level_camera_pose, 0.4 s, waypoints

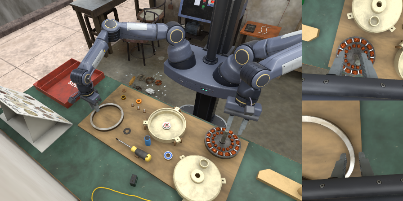R -353 773 647, 0 100 0, -83 0 56, 26. L 272 628 394, -12 95 -27, -92 0 39, 33. Base. Camera 1673, -5 75 66, 100 7 0
R412693412500600500417500556026 L568657348488595473408500539033 B500500500

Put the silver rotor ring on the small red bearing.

R412697412500600500417500556026
